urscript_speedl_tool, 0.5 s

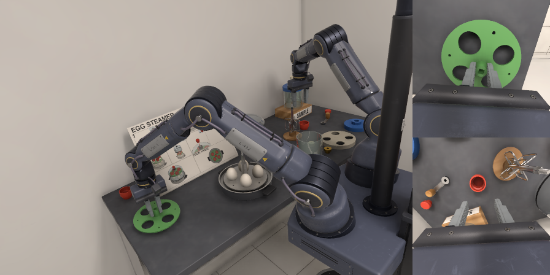R 387 547 1350, 0 100 1, -94 0 -33, 54. L -282 649 789, 0 100 0, -87 0 -49, 22. Camera 688, -7 44 89, 99 15 0

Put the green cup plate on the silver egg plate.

speedl(in_tool([0.000, -0.001, -0.001, 0.00, 0.00, 0.00]), a=5) # right
rq_move(131) # right
speedl(in_tool([0.025, -0.181, -0.121, -0.01, -0.01, -0.23]), a=5) # left
rq_move(255) # left
